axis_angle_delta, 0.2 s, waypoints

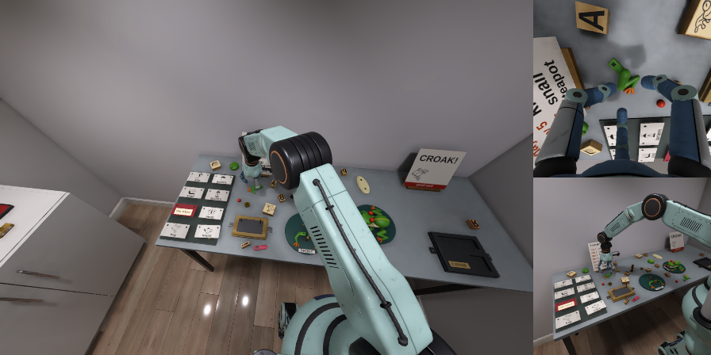R 548 337 56, 0 0 -100, -83 56 0, 48, tips 0 -17 147, 34 20 146, -34 19 147. Base. Camera 42 218 766, 61 7 -79, 11 -99 0

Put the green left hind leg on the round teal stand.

position: 0.5 -0.4 -2.9; gripper: 4.8; thumb: 0.0 0.0 0.0; index: 0.0 0.0 0.0; middle: 0.0 0.0 0.0
base: 0.1 0.0 0.0
